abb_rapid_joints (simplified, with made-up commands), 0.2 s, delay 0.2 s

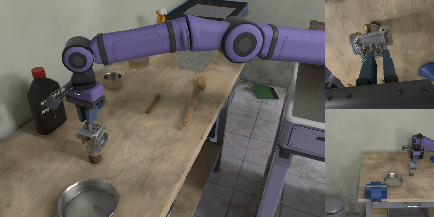R joints 58 74 6 23 -6 81 -54, 708 -812 153, 2 -1 -100, -3 -100 1, 14. Camera 1234 -332 622, -76 -35 -55, -42 91 -1
MoveAbsJ [58.5,74.2,6.0,23.5,-5.5,81.1,-54.3], v10, fine, tool0;
g_MoveTo 14.5;

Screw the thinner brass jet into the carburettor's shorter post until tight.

MoveAbsJ [58.4,79.0,8.0,13.6,-7.5,86.1,-77.2], v200, fine, tool0;
